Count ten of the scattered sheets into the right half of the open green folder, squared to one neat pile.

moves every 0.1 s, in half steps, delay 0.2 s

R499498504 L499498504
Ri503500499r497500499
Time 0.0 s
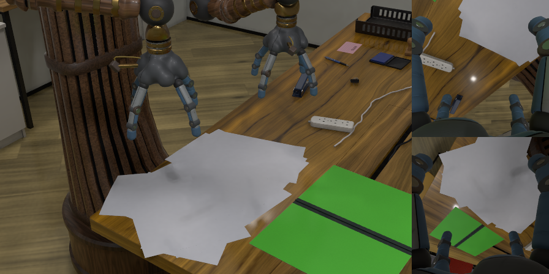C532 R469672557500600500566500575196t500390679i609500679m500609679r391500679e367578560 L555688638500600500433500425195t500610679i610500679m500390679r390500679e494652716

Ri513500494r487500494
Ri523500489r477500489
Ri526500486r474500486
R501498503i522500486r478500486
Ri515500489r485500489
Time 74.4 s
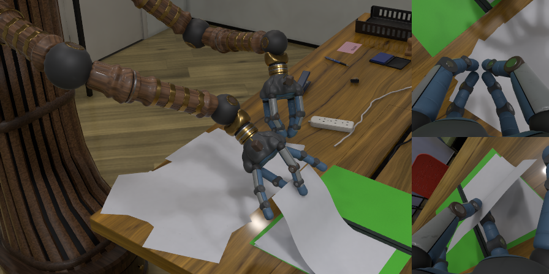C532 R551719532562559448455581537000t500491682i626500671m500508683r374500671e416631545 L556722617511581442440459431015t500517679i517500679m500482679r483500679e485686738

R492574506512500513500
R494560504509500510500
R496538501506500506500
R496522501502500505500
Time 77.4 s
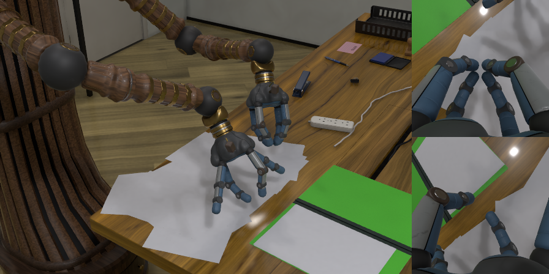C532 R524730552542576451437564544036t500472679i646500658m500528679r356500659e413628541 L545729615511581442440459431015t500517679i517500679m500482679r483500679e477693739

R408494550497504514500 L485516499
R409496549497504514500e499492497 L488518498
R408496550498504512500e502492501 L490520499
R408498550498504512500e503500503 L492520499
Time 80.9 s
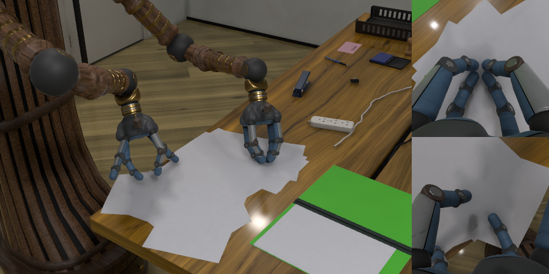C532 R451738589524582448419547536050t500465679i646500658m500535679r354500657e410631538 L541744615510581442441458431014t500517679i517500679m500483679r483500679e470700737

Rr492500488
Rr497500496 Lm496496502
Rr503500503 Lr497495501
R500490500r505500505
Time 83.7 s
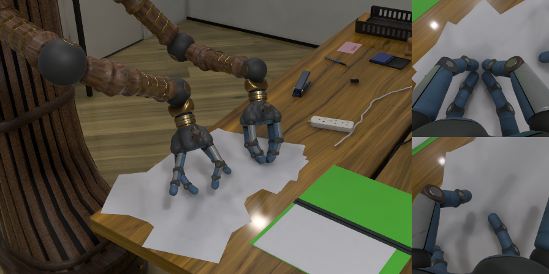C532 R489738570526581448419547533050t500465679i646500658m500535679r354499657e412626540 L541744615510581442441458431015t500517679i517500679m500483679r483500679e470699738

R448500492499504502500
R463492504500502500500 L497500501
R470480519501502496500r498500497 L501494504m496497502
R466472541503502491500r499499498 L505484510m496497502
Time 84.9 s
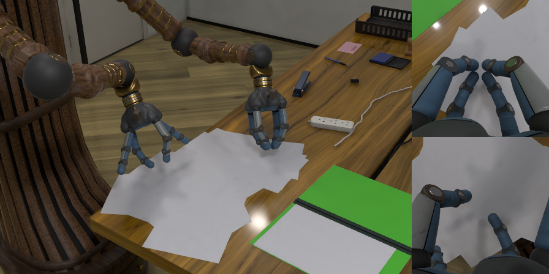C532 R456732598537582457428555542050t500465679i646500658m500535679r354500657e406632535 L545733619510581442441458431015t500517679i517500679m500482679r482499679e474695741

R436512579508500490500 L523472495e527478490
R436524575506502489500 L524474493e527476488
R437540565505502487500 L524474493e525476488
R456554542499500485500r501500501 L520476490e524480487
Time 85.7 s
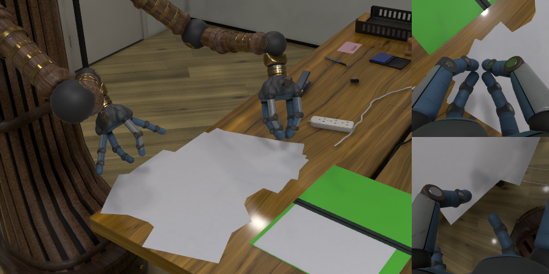C532 R438748623553575460441567545050t500465679i646500658m500535679r354500658e413660555 L556722617510581442441458431015t500517679i517500679m500483679r482499679e485686738

L498496499
hold
hold
R498498499501500498500 L498498499
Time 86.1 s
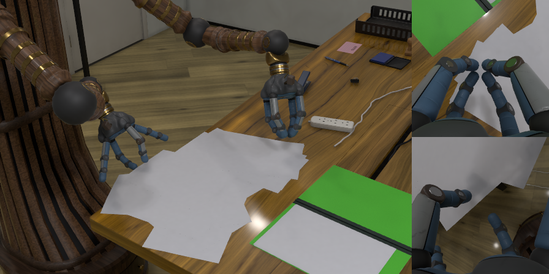C532 R439750622554573459441568544050t500465679i646500658m500535679r354500658e413660555 L557722617510581442441458431015t500517679i517500679m500483679r482499679e485685738

hold
hold
R520498484t500505500m500495500
R544496466500498500500
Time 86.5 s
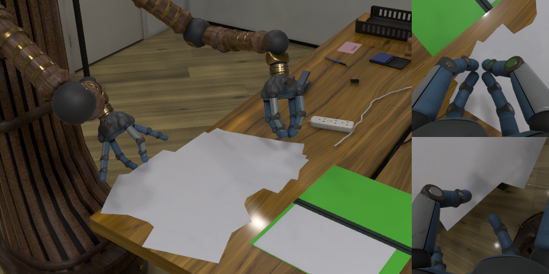C532 R439750622555573459442568544050t500465679i646500658m500535679r354500658e413660555 L557722617510581442441458431015t500517679i517500679m500483679r482499679e485685738

R544492465t500505500m500495500
R533486473500498500500t500505500m500495500
R521484482t500505500m500495500
R512484489t500505500m500495500
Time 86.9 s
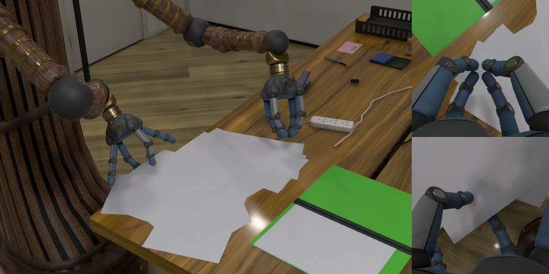C532 R448748615555573460441568543038t500471679i646500658m500529679r354500658e413653550 L557722617510581442441458431015t500517679i517500679m500483679r482499679e485685738

R504482495497500497500t500505500m500495500
R498482499496500494500t500505500m500495500
R498484499t500505500m500494500
R501486498t500505500m500494500
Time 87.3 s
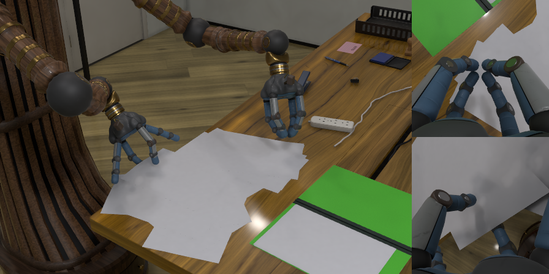C532 R449745614556571459442570542026t500478679i646500658m500524679r354500658e413651549 L557722617510581442441458431015t500517679i517500679m500483679r482499679e485685738

R501486496500500500500t500505500m500494500
R504488495501500503500t500505500m500494499
R504488495503500503500t500505500m500494499
R503490497503498503500t500505500m500494500
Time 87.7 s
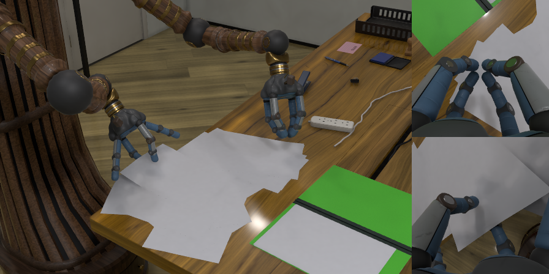C532 R450742613556572459442570542013t500484679i646500658m500517679r354500658e413648548 L557722617510581442441458431015t500517679i517500679m500483679r482499679e485685738

R501494498t500505500m500495500
Rt500505500m500495500
R498498499t500505500m500494500
Rt500505500m500493501
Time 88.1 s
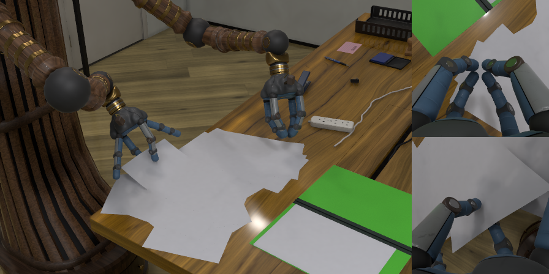C532 R451741613555573460440568542002t500490679i646500658m500511679r354500658e413646546 L557722617510581442441458431015t500517679i517500679m500483679r482499679e485685738

Rt500507500m500492500
Rt500508499m500492498
Rt500509495i497500502m500487495r504500503
Rt500509494i494500505r508500506
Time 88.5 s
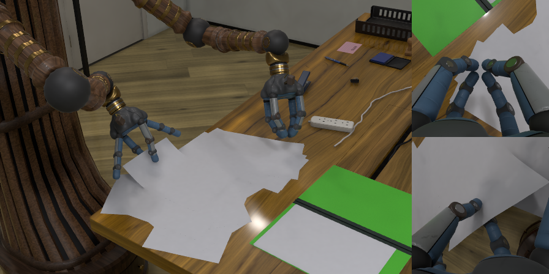C532 R451741613555573460440568542000t500491682i646500658m500510683r354500658e413646546 L557722617510581442441458431015t500517679i517500679m500483679r482499679e485685738

Ri492500506m500486494r508500506
Ri492500506r508500506
R498498499i492500506r507500505
R499484497503502503500i492500505r507500505
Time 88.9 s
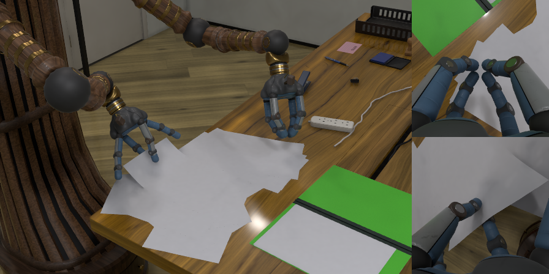C532 R451741613555573460440568542000t500490682i638500664m501508683r363500664e413646546 L557722617510581442441458431015t500517679i517500679m500483679r482499679e485685738

R501464498506502506500i492500505r506500504e496468482
R504436495509500512500i493500504r506500504
R508410494513500517500i496500503
R515398488514500520500r503500502
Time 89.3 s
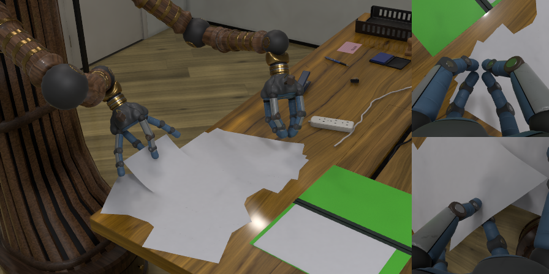C532 R451736612552576462438565545000t500490682i630500669m501508683r370500669e412643544 L557722617510581442441458431015t500517679i517500679m500483679r482499679e485685738

R520396484513500517500
R527398478510500514500
R535402474509500512500
R540408470506500506500
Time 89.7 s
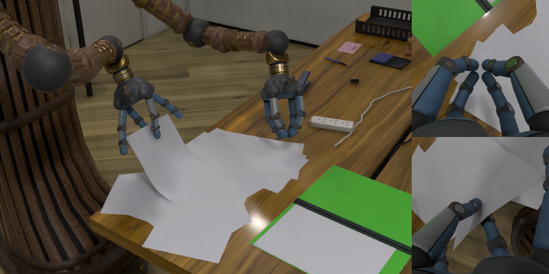C532 R456711609540587470430550551000t500490682i627500671m501508683r373500671e405622533 L557722617510581442441458431015t500517679i517500679m500483679r482499679e485685738

R546412465
R552418461
R556424456497500497500e484444492
R561432452494500492500e484450492
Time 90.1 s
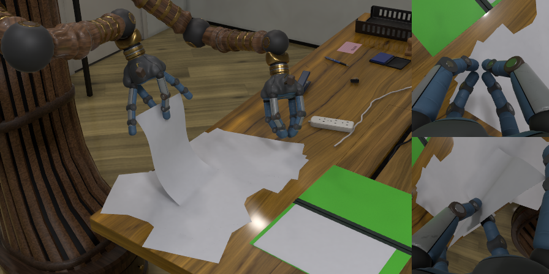C532 R466692602538589473428546552000t500490682i627500672m501508683r373500672e399608528 L557722617510581442441458431015t500517679i517500679m500483679r482499679e485685738

R565440448493500489500e484462492
R566450445492500487500e487472495
R570458440490500486500
R572468438488500485500
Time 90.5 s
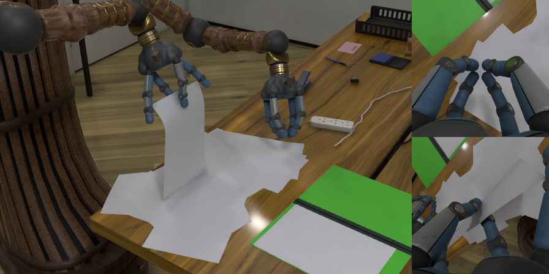C532 R481679590543585469432553550000t500490682i627500672m501508683r373500672e396598526 L557722617510581442441458431015t500517679i517500679m500483679r482499679e485685738

R575478437489500483500
R576486435489500483500
R576490433489502483500e504504501
R576494433489502483500e511510506
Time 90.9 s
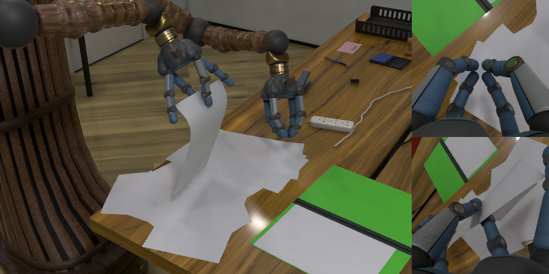C532 R499673576551577462438564545000t500490682i627500672m501508683r373500672e395597526 L557722617510581442441458431015t500517679i517500679m500483679r482499679e485685738

R577494436489502483500e513514507
R576498435489502483500e514520507
R576498433489504483500e519522511
R577498436491504484500
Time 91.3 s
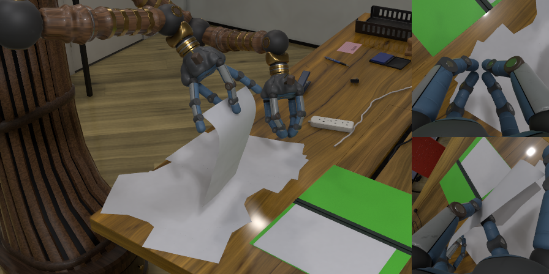C532 R515672563558569456445572541000t500491682i627500672m501508683r373500672e397597527 L557722617510581442441458431015t500517679i517500679m500483679r482499679e485685738

R577500436490502486500
R577500436490502486500
R577500436490502486500
R576502435490502486500e537526528
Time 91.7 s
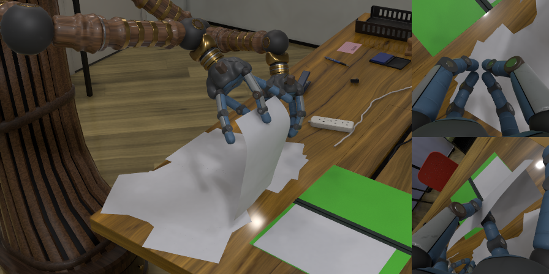C532 R535671546563559449454581537000t500491682i627500672m501508683r373500672e403603531 L557722617510581442441458431015t500517679i517500679m500483679r482499679e485685738

R575504437490502486500
R577502438490502486500
R578504434491500488500
R577506436491500488500
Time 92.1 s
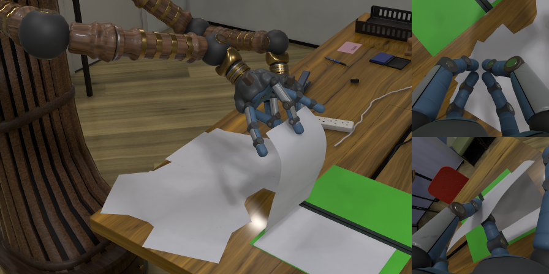C532 R553671531567549444462587532000t500491682i627500672m500508683r373500672e411608537 L557722617510581442441458431015t500517679i517500679m500483679r482499679e485685738

R575506437491500488500
R569510442493498489500
R563512448493498489500
R551524456493500491500
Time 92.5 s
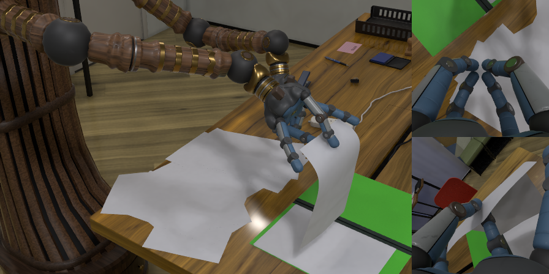C532 R569672518569542441468591528000t500491681i627500672m500508683r373500672e418615544 L557722617510581442441458431015t500517679i517500679m500483679r482499679e485685738

R537544468494500494500
R527556478494500494500
R497564501497500497500
R462570531502498501500e487524483
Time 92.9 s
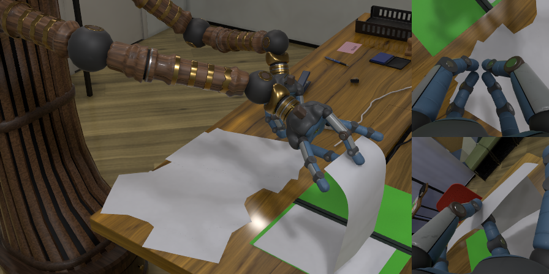C532 R580678509571537440472593524000t500491681i627500672m500509683r373500672e427625557 L557722617510581442441458431015t500517679i517500679m500483679r482499679e485685738

R438566544506498506500e468510451
R430556554509500510500e466508452
R428558560511500512500e470510460
R431560558510500514500e474508472
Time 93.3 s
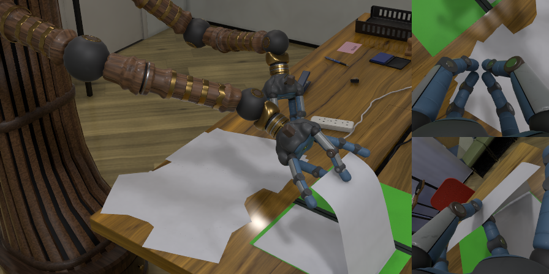C532 R572692515571539441470592526000t500491681i627500672m500509683r373500672e424630555 L557722617510581442441458431015t500517679i517500679m500483679r482499679e485685738

R434566555512500515500m500487494e479514480
R437570552514500515500e484518486
R446580545513500517500e494528500
R458588534515500518500e500534511
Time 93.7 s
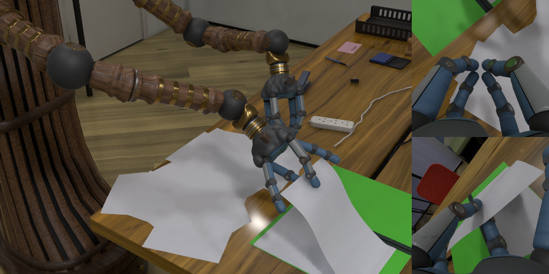C532 R558706527566550445462586533000t500491681i627500672m500509683r373500672e417630545 L557722617510581442441458431015t500517679i517500679m500483679r482499679e485685738

R472592526515500518500e509540522
R485588514514500515500e515542531
R492576506511500512500e517536536
R493560502509500510500
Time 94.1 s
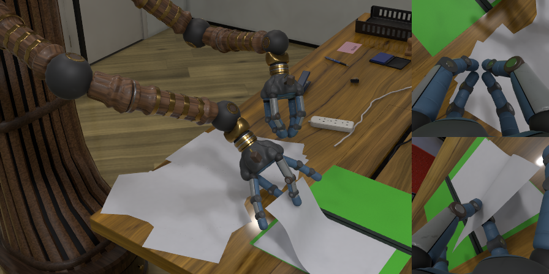C532 R550728534558565451450576542000t500491681i627500672m500508683r373500672e416639547 L557722617510581442441458431015t500517679i517500679m500483679r482499679e485685738

R495542502506500508500
R496524499502500505500
R497512501
R496504501502500501500
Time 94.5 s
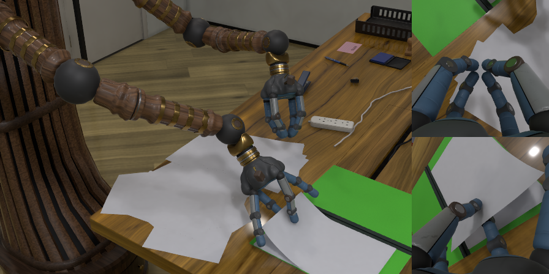C532 R550738534554570454446571545000t500491681i627500672m500508683r373500672e418643551 L557722617510581442441458431015t500517679i517500679m500483679r482499679e485685738

hold
hold
hold
hold
hold
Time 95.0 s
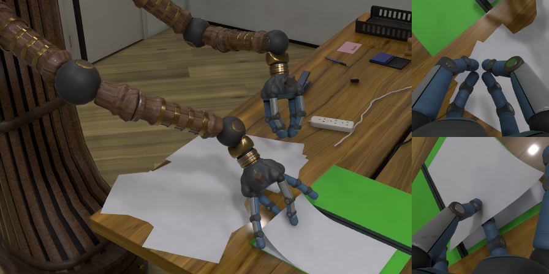C532 R550740534554571455446571546000t500491681i627500672m500508683r373500672e418644552 L557722617510581442441458431015t500517679i517500679m500483679r482499679e485685738

R496494501
hold
hold
hold
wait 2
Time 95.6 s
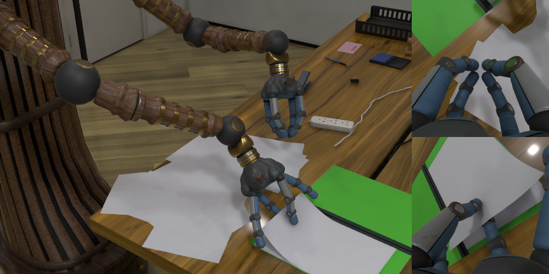C532 R549739534554571455446571546000t500491682i627500672m500508683r373500672e418644551 L557722617510581442441458431015t500517679i517500679m500483679r482499679e485685738

hold
hold
hold
hold
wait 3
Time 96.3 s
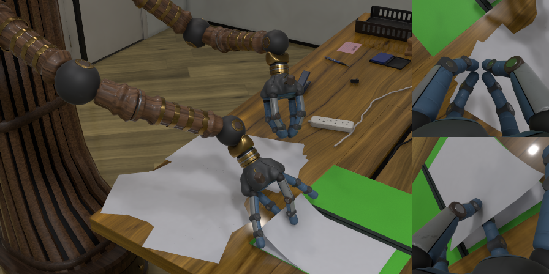C532 R549739534554571455446571546000t500491681i627500672m500508683r373500672e418644551 L557722617510581442441458431015t500517679i517500679m500483679r482499679e485685738

hold
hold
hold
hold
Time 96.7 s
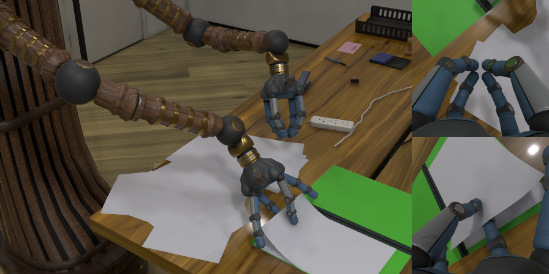C532 R549739534554571455446571546000t500491682i627500672m500508683r373500672e418644551 L557722617510581442441458431015t500517679i517500679m500483679r482499679e485685738

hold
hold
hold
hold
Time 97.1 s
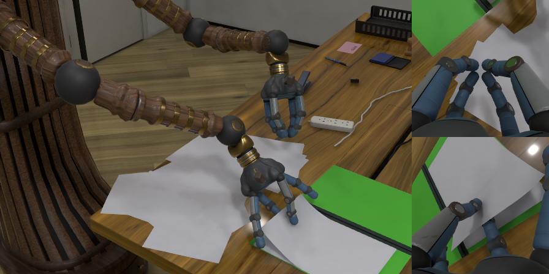C532 R549739534554571455446571546000t500491682i627500672m501508683r373500672e418644551 L557722617510581442441458431015t500517679i517500679m500483679r482499679e485685738

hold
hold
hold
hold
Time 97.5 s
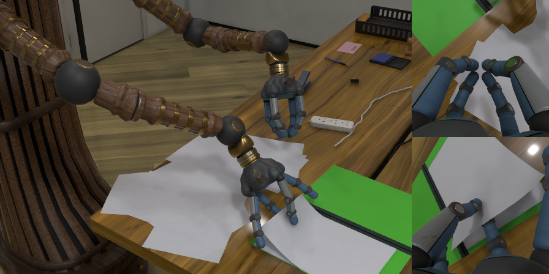C532 R549739534554571455446571546000t500491681i627500672m501508683r373500672e418644551 L557722617510581442441458431015t500517679i517500679m500483679r482499679e485685738

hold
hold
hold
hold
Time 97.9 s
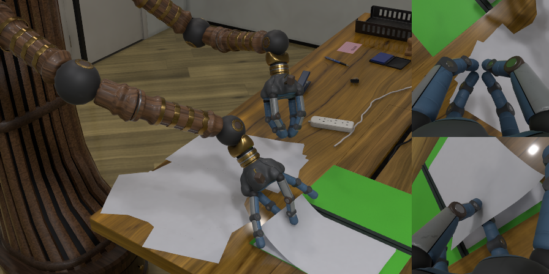C532 R549739534554571455446571546000t500491681i627500672m501508683r373500672e418644551 L557722617510581442441458431015t500517679i517500679m500483679r482499679e485685738

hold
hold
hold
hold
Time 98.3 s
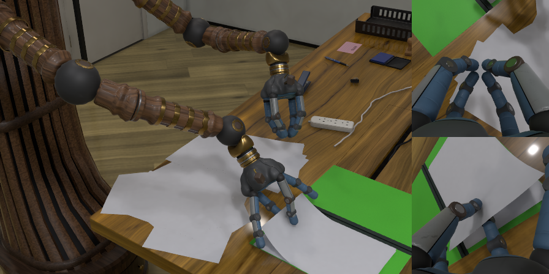C532 R549739534554571455446571546000t500491681i627500672m501508683r373500672e418644551 L557722617510581442441458431015t500517679i517500679m500483679r482499679e485685738

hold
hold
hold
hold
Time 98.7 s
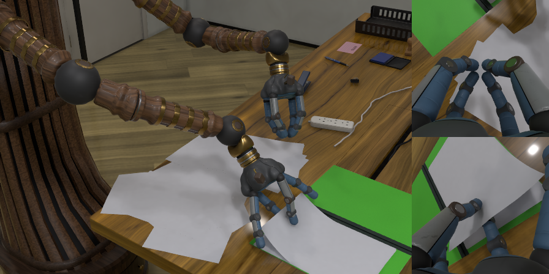C532 R550739534554571454446571546000t500491681i627500672m500508683r373500672e418643551 L557722617510581442441458431015t500517679i517500679m500483679r482499679e485685738

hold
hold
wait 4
R496498499500496500500
R497498497500492500500
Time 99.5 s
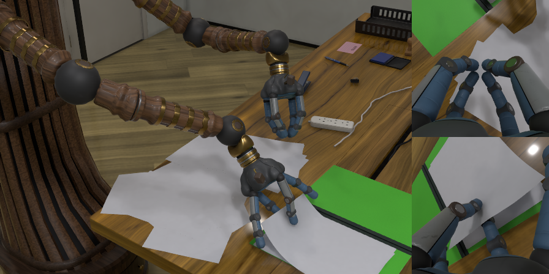C532 R549739534554571455446571546000t500492681i627500672m500508683r373500672e418644551 L557722617510581442441458431015t500517679i517500679m500483679r482499679e485685738

R498498495501490498500
R497498497501490498500
R496500494500490500500
R497500497500490500500
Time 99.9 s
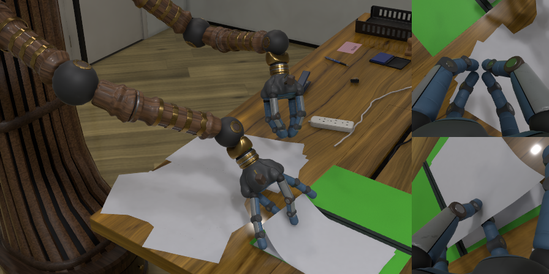C532 R550739534556571457444571543000t500492681i627500672m500508683r373500672e416643550 L557722617510581442441458431015t500517679i517500679m500483679r482499679e485685738

R498498499500494500500
hold
hold
hold
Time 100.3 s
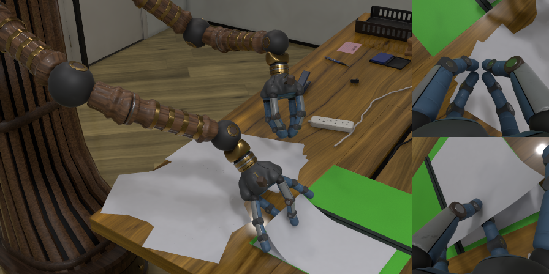C532 R550740533559571461441571539000t500492681i627500672m500508683r373500672e415643548 L557722617510581442441458431015t500517679i517500679m500483679r482499679e485685738

Rt500506496i501500499m500491496r498500499
Rt500496498i509500494m500502499r491500494
Rt500484500i516500489m500515498r484500489
Rt500482500i515500489m500519498r484500488
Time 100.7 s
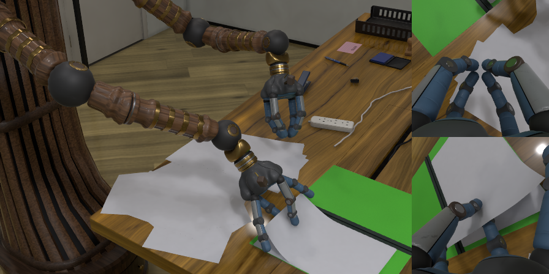C532 R550740533559571461441571539000t500490681i629500670m500508683r371500670e415643548 L557722617510581442441458431015t500517679i517500679m500483679r482499679e485685738

Rt500484499i511500491m500525500r489500491
Rt500493498i506500495m500513498
Rt500498499m500505499
hold
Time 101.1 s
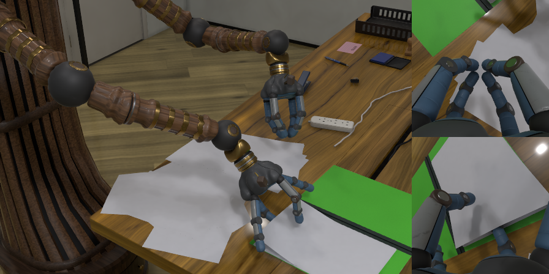C532 R550740534559571461441571539035t500472680i644500659m500527681r356500659e415643548 L557722617510581442441458431015t500517679i517500679m500483679r482499679e485685738

R496496499m500499500
R496494499
R493492502
R485492507
R471490515
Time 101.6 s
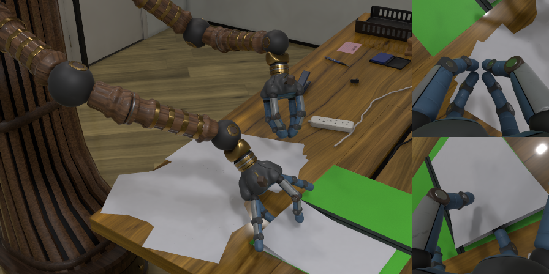C532 R550739533559571461441571539037t500472679i646500657m500528679r354500658e415643547 L557722617510581442441458431015t500517679i517500679m500483679r482499679e485685738

R457488527499500502500
R449478537499504508500
R446462545496508518500e510462495
R449460556495510521500e525456509
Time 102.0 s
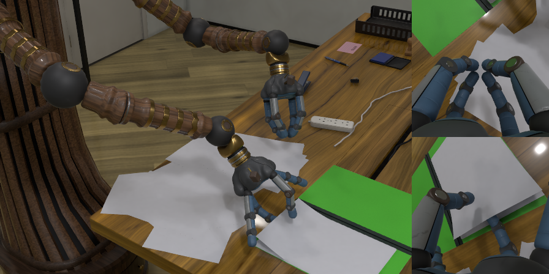C532 R544738537559571461441571539037t500472679i646500657m500528679r354500658e411641543 L557722617510581442441458431015t500517679i517500679m500483679r482499679e485685738

R455470569495510521500e529466521
R461480575495508520500e534482531
R461486580496508518500e534486535
R461488580497508516500 L496500492501502498500
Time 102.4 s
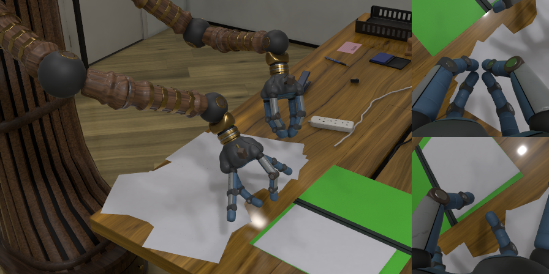C532 R533731549546576455435564541036t500472679i646500657m500528679r354500658e413633542 L557722617510581442441458431015t500517679i517500679m500483679r482499679e485685738

R463490582497508516500 L493504478501506498500
R465494583497508516500 L489510458500514500500
R465496583497508516500 L487518434500522500500
R463498582497506514500 L486526419498528499500e533472431
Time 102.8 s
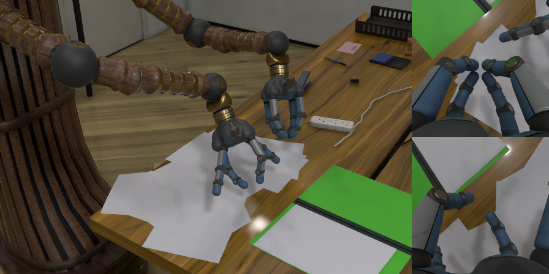C532 R525728566535580450430557542036t500472679i646500657m500528679r354500658e420630548 L556723615509581442439458433015t500517679i517500679m500483679r482499679e486685736

R463500582495506513500 L484530414499530497500e533468423
R465508577495506513500 L483538422501528498500
R469518570498506512500 L485548433501522498500
R478528550499504508500e523522548 L491556454499514497500
